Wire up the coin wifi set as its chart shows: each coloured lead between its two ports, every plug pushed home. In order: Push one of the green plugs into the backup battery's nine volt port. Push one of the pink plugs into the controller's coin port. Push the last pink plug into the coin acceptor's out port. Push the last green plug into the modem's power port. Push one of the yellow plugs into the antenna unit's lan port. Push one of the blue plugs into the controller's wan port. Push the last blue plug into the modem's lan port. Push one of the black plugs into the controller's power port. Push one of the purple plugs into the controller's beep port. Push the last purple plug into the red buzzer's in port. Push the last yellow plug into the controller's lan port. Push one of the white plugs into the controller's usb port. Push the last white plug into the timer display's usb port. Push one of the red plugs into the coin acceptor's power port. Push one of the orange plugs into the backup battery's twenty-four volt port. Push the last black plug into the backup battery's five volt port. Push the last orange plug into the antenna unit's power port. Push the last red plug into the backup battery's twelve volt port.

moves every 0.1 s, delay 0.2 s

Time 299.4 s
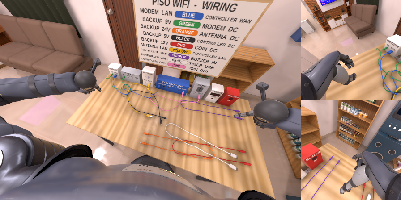C554 R628615305505594534599500486072t515488623i515606624m506543574r490540566l479539560e640550230 L423612352512594533594500465022t514472624i523435625m507434625r490460566l478461559e373551283 E513554

B500500568
L501499500 B500500561
B500500552
B500500541
R501500499 L501500500 B500500530
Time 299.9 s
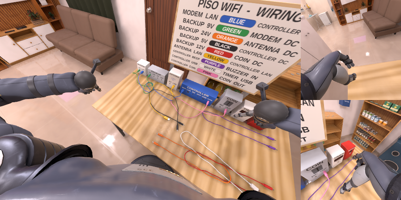C554 R628615305505594534599500486072t515488623i515606624m506543574r490540566l479539560e641550226 L424612352512594533594500465022t514472624i523435625m507434625r490460566l478461559e375551287 E513554

L502500501 B500500518
R501500499
R501500499
R501500499
hold
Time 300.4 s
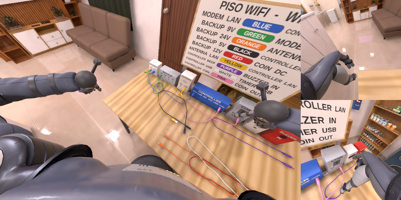C554 R628615304505594534599500485072t515488623i515606624m506543574r490540566l479539560e641550226 L424612353513593533594500465022t514472624i523435625m507434625r490460566l478461559e375551287 E513554

L500500500
hold
hold
hold
E488500
E462500
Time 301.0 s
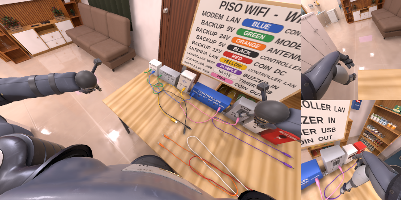C554 R628615304505594534599500486072t515488623i515606624m506543574r490540566l479539560e641551225 L424612353512593533594500465022t514472624i523435625m507434625r490460566l478461559e375551287 E513554

E427500
E398500
E384500
E389500
E413500
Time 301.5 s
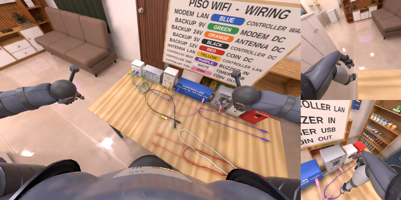C554 R608615332497594534600500510072t515488623i515606624m506543574r490540566l479539560e638551258 L398612331504593535599500489022t514472624i523435625m507434625r490460566l478461559e365551256 E499554

E447500
hold
hold
hold
hold
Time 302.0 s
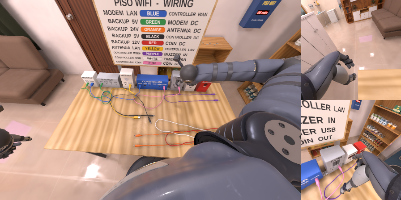C554 R556615367483594529586500550072t515488623i515606624m506543574r490540566l479539560e615551313 L366612278489593534595500531022t514472624i523435625m507434625r490460566l478461559e368551196 E474554

hold
hold
R498500499500503500500t500505501i500495501
R496501497500506500500t500512502i500489502
R493503495500511500500t500513501i500488501
R491503494499515499500t500511498i500487494
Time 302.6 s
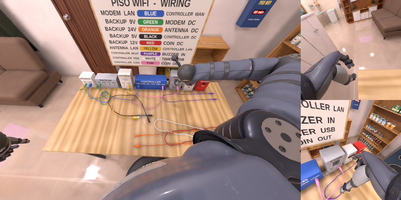C554 R554615367484594530588500547063t515493624i515599625m506543574r490540566l479539560e613551315 L366612277489593534595500532022t514472624i523435625m507434625r490460566l478461559e368551195 E474554

R489504493499518499500t500510493i500489490
R489504492499519500500t500511485i501488483
R489505492499519500500t501510485i501489488
R489504492499519500500t501511489i501490493
R489504492498519500500t501512495i501490499e473496518
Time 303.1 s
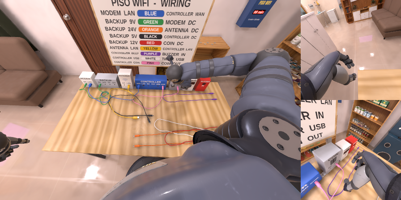C554 R550617363493594532598500521034t516512614i516579611m506543574r490540566l479539560e604551324 L366612277489594534595500532022t514472624i523435625m507434625r490460566l478461559e368551195 E474554

R488504492498519500500t501510498i501495500e473490517
R488504492499518500500t501508499i501495500e472487515 Le499498500
R489504492499518500500t499498500i500498499e472486513
R489504493499519500500t500502498i501492496m500500498r500500498l500500498e475488511
R489504493499519500500t500501500i500498500m501500500r500500499l501500500e478493509
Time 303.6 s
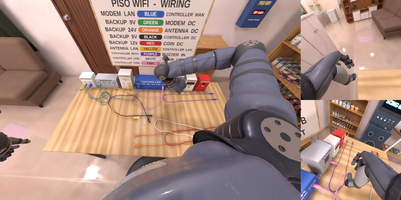C554 R544620359505595531599500483014t517526606i518567608m506543574r490540566l479539560e587547335 L366613277489594534595500532022t514472624i523435625m507434625r490460566l478461559e368551195 E474554

R489504492499519500500t501503500m500500501r500500501e479496508
R489504492498519501500t500502500i500498501m500500501r500500501e481494506 Le501499500
R489504493499519501500t501509497i502491496m500500497r500500498l500500498e484498505
R489504493499519501500t500501500i500501500m500501500r499500500l499500500e486502504
R489504492499519501500m500500501l500500501e490504503
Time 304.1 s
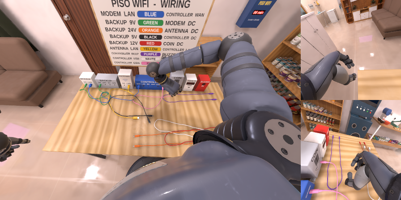C554 R538622355515596525586500450007t517530605i518561606m506543573r490540566l479539559e576545339 L366612277489594534595500532022t514472624i523435625m507434625r490460566l478461559e368551195 E474554

R489505492499519501500r500500501l500500501
R489504493499519501500t500498501
R489504493499518501500
R489504493499518501500
R489504493499519501500
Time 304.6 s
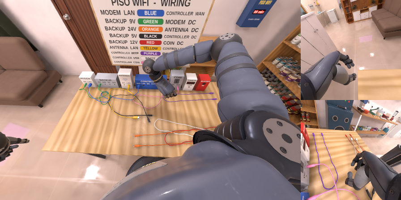C554 R533624351521596518566500425010t517529606i518565607m506543574r490540566l479539559e572546340 L366612277489593534595500532022t514472624i523435625m507434625r490460566l478461559e368551195 E474554

R489504492499519501500
R489505492500519501500
R489504493500519502500
R490504493500519502500
R490504493500519501500
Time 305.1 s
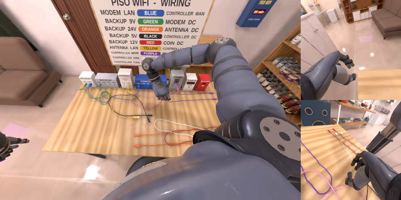C554 R526626346524597509533500406011t517529606i518565607m506543574r490540566l479539559e570551341 L366612277489593534595500532022t514472624i523435625m507434625r490460566l478461559e368551195 E474554

R489505493500519501500
R490505493500519501500
R490504493500519501500
R490503493500519502500
R489504493500518502500
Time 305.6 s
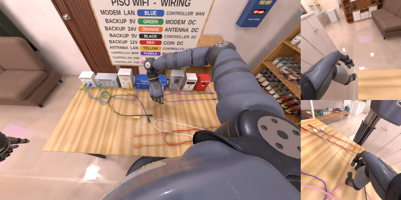C554 R521629342524597500498500400011t517529606i518565607m506543574r490540566l479539559e572553340 L366612277489594534595500532022t514472624i523435625m507434625r490460566l478461559e368551195 E474554

R490504492500518502500
R490504492500519501500
R490504493500519501500
R489505493500519501500
R490504493500519502500
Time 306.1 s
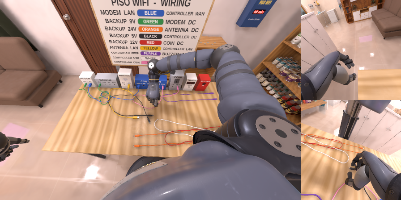C554 R515631339521597493468500405011t517529606i518565607m506543574r490540566l479539559e576555339 L366612277489593534595500532022t514472624i523435625m507434625r490460566l478461559e368551195 E474554

R490504493501519502500
R490504492501519501500
R490504492501519501500
R490505493501519501500
R490505493500519501500
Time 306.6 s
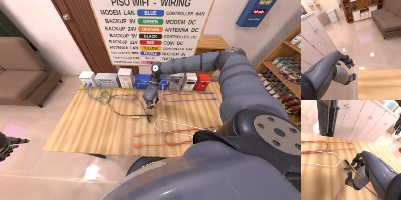C554 R509633335516598487437501422011t517529606i518565607m506543574r490540566l479539559e581557337 L366612277489593534595500532022t514472624i523435625m507434625r490460566l478461559e368551195 E474554

R490506492500519501500
R490509492501519501500
R490512493501519501500
R490514493501519501500
R491515493501518501500
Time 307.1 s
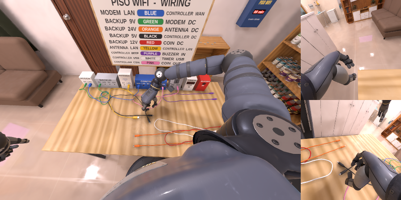C554 R504637331510598484414501449011t517529606i518565607m506543574r490540566l479539559e587558334 L366612277489593534595500532022t514472624i523435625m507434625r490460566l478461559e368551195 E474554

R492515493501516501500
R494511495501513501500
R495507496501509501500
R498503498501504500500
hold
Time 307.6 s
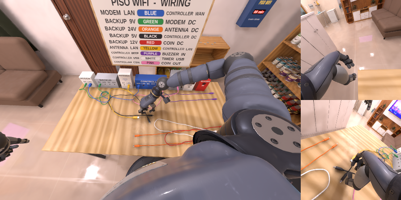C554 R499644327504598483403500476011t517529606i518565607m506543574r490540566l479539559e588559333 L366612277489593534595500532022t514472624i523435625m507434625r490460566l478461559e368551195 E474554

hold
R500500500
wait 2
R501506495500496500500
R503513490500491500500
R504518486500488500500
R504520485500488501500
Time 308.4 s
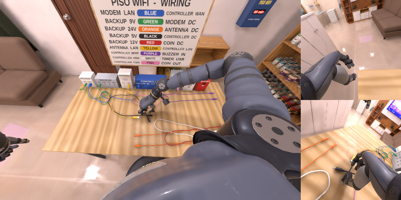C554 R499645326504599484403500475011t517529606i518565607m506543574r490540566l479539559e588560334 L366612277489593534595500532022t514472624i523435625m507434625r490460566l478461559e368551195 E474554

R503519490500492501500
R501516496500496500500
R500512499
R500509500
R500505501
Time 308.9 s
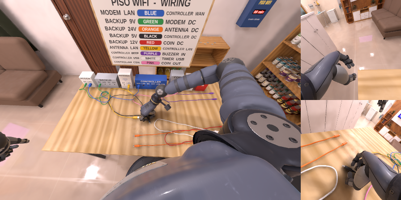C554 R500655321507599485409500459011t517529606i518565607m506543574r490540566l479539559e584567334 L366612277489593534595500532022t514472624i523435625m507434625r490460566l478461559e368551195 E474554

hold
hold
hold
Rt499505501i500496501
hold
Ri500495500
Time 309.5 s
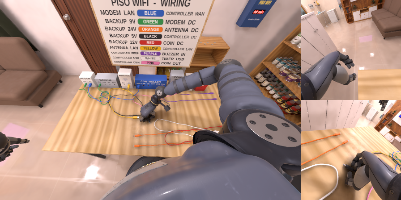C554 R500657321507599485409500460011t518529606i518565607m506543574r490540566l479539559e584567334 L366612277489593534595500532022t514472624i523435625m507434625r490460566l478461559e368551195 E474554

Rt500502500i501495500
Ri501495500
Rt500502500i501495500
Rt500503500i499500500
Rt500501499i500499499
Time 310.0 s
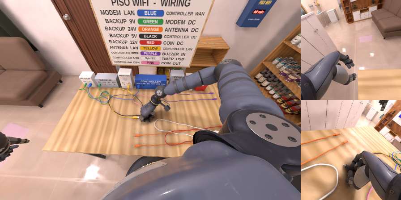C554 R500657321507599485409500460003t518533606i519559608m506543574r490540566l479539559e584567334 L366612277489593534595500532022t514472624i523435625m507434625r490460566l478461559e368551195 E474554

Rt500503498i500496498m500500497r500500497l500500498
Rt500505497i501493496l501500497
Rt501505498i501494497m500500497r500500497
Rt501506498i501493498m500500497r500500497l501501497
Rm500500497r500500497
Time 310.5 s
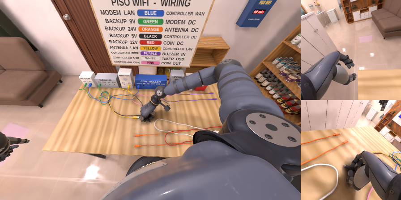C554 R500657321507599485409500460000t518535605i519557606m506543571r490540563l479539557e584567334 L366612277489593534595500532022t514472624i523435625m507434625r490460566l478461559e368551195 E474554

Rm500500497r500500497l500500498
Ri501493497m500500497r500500497l500500498
hold
R501500499t501509496i502491495m500500497r500501498l500501498
R501496499t501510495i502490495m500500497l500501498
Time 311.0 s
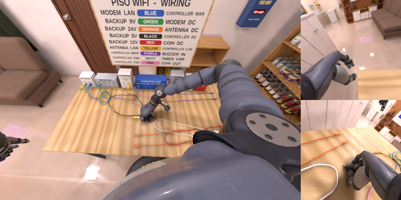C554 R500657321506599485409500460000t518535605i519556607m507543567r490540560l479540554e584567334 L366612277489593534595500532022t514472624i523435625m507434625r490460566l478461559e368551195 E474554

R501490500t501509496i502491496r500501498
R500483502500498500500t501506498i501494498m500501498r500501499l500501499
R500481503500494500500t500504499i500495498l500501499
R499485505499489500500m500501499r499501499
R499489507499486499500r499501499
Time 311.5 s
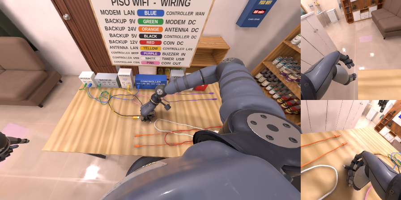C554 R500652322507599485409500458000t518535606i519556608m507544563r490541557l478542551e585564334 L366612277489593534595500532022t514472624i523435625m507434625r490460566l478461559e368551195 E474554

R499492509499483499500t501505498r499502499
R499493509499481499500
R499494508499481500500
R499495508499481500500
R499496509499481499500
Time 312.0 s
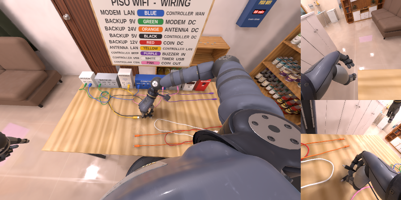C554 R500647325512598486423500436001t518534606i518556608m507545562r490543556l478542551e580564336 L366612277489593534595500532022t514472624i523435625m507434625r490460566l478461559e368551195 E474554

R499498509500481499500
R499499509500482499500
R499499509500482499500
R499499509500481499500e474497505
R499500509500481499500
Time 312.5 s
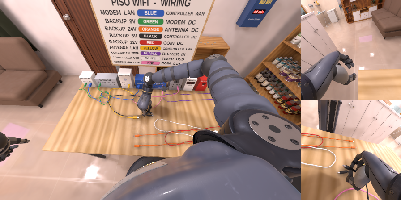C554 R500645330516598490449499414001t518534606i518556608m507545562r489543556l478542551e570565339 L366612277489593534595500532022t514472624i523435625m507434625r490460566l478461559e368551195 E474554

R499500509500481499500
R500500508500481498500
R500499508500481498500
R500499509500481499500
R499499509500481499500
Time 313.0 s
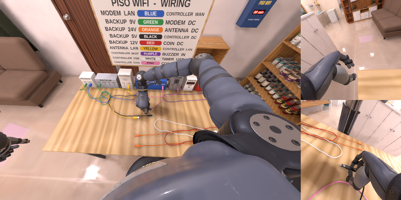C554 R500646335521598496482499402001t518534606i518556608m507545562r489543556l478542551e558565341 L366612277489594534595500532022t514472624i523435625m507434625r490460566l478461559e368551195 E474554

R499500509500481499500
R500500508500481499500
R500499508501482499500
R500499509501482499500
R500499509501481499500
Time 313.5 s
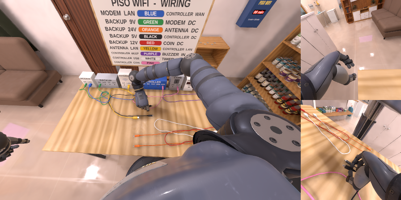C554 R500645340522597503517499401001t518534606i518556608m507545562r489543556l478542551e547565342 L366612277489594534595500532022t514472624i523435625m507434625r490460566l478461559e368551195 E474554

R500500509500481499500
R500500508500481499500
R499500508501481499500
R500499509501481499500
R500499509501481499500
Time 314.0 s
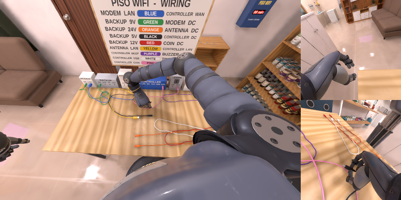C554 R500645345521597511549499413001t518534606i518556608m507545562r489543556l478542551e540564341 L366612277489593534595500532022t514472624i523435625m507434625r490460566l478461559e368551195 E474554

R500499509501481500500
R500500509501481500500
R500500509501482499500
R500499509501482499500
R500499509501481500500
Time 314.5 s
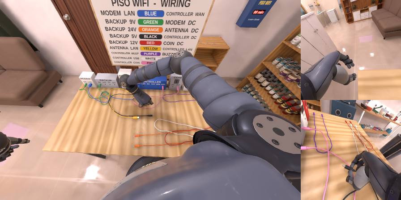C554 R500645350516597519576500436001t518534606i518556608m507545562r489543556l478542551e536561341 L366612277489593534595500532022t514472624i523435625m507434625r490460566l478461559e368551195 E474554

R500499509501481500500
R501499508501481499500
R501499509501482499500
R500499510501482500500
R500500511501483500500
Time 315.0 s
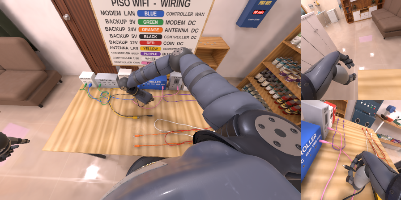C554 R500644355509596526595499469001t518534606i518556608m507545562r489543556l478542551e535557341 L366612277489593534595500532022t514472624i523435625m507434625r490460566l478461559e368551195 E474554

R501500514500486500500t500505498i501494496
R501500519500491500500
R501499519501495500500
R501499515
R501500510
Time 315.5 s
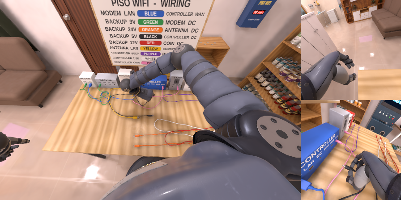C554 R500644363502596528600500493001t517534606i519556608m507545562r489543556l478542551e536555342 L366612277489593534595500532022t514472624i523435625m507434625r490460566l478461559e368551195 E474554

hold
hold
hold
hold
hold
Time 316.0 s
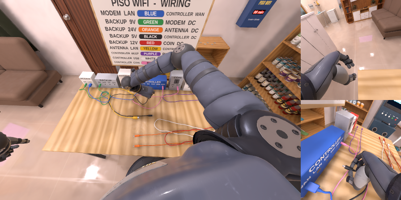C554 R500644367502596529600500494001t517534606i519556608m507545562r489543556l478542551e537555341 L366612277489593534595500532022t514472624i523435625m507434625r490460566l478461559e368551195 E474554

R499501506498502500500
R499503513495504501500
R499505520494505501500
R500505523493506501500
R500505522494506501500
R500503519496504501500t501507497i501493496
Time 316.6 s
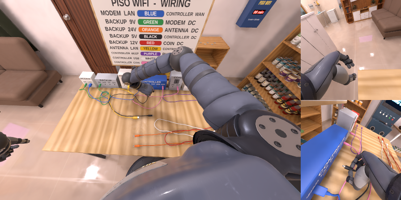C554 R500646373503598522599500488001t517534606i519556608m507545562r489543556l478542551e535558341 L366612277489593534595500532022t514472624i523435625m507434625r490460566l478461559e368551195 E474554

R500502513498502501500t502508496i502492495
R500500510t501507497i501493496
R500500507t501505498i501495497
R500500506
R501500504
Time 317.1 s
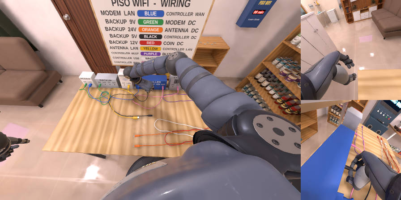C554 R500647381502599516598501482001t517534606i519556607m507545562r489543556l478542551e531562340 L366612277489593534595500532022t514472624i523435625m507434625r490460566l478461559e368551195 E474554

R501500504
Rt501506498i501493497
Rt502507497i502492496
Rt502508496i502491495
Rt502509496i502490494
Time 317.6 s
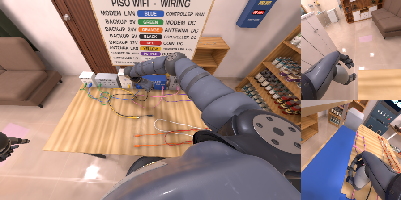C554 R500647382502599516598501483001t517535606i519556608m507545562r489543556l478542551e531562340 L366612277489593534595500532022t514472624i523435625m507434625r490460566l478461559e368551196 E474554

Rt502511495i502489493
R500499499
R500499496
R500499496t501509496i502491495
R499498498t501505498i501494497
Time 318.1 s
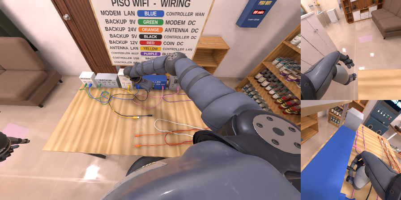C554 R500647381502599516598501482000t518535606i519556607m507545562r489543556l478542551e531562340 L366612277489593534595500532022t514472624i523435625m507434625r490460566l478461559e368551195 E474554

R499498501t501504498i501495497
R499499504
R500500504
R501500504
Rt501506498i501493497
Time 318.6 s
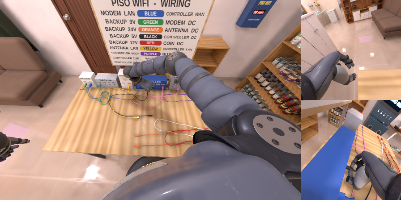C554 R500647382502599516598500482001t518534606i519557607m507545562r489543556l478542551e531562340 L366612277489593534595500532022t514472624i523435625m507434625r490460566l478461559e368551196 E474554

Rt501507497i501492496
R500500502t501508496i501491495
Rt501510496i502490495
Rt502511495i503489494
R500500499
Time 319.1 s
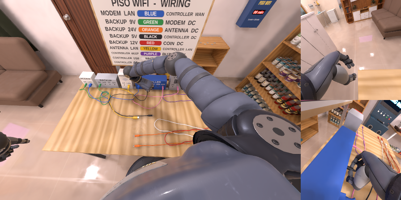C554 R500647382502599516598501482001t517535606i519556607m507545562r489543556l478542551e531562340 L366612277489593534595500532022t514472624i523435625m507434625r490460566l478461559e368551196 E474554

R500500496i500488493
R499502498500500500500i494488491
R500504498
R501504500t502506498i502491495
R502501503t502503499i501494497
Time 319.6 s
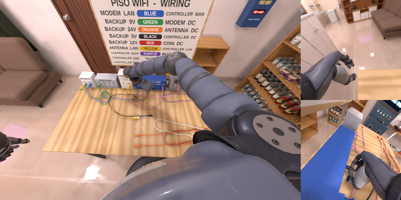C554 R500648381503599516598500482000t517535606i518556608m507545562r489543556l478542551e531562339 L366612277489594534595500532022t514472624i523435625m507434625r490460566l478461559e369551195 E474554

R501500504
R501500504
Rt502505498
Rt500506498
Rt500507497
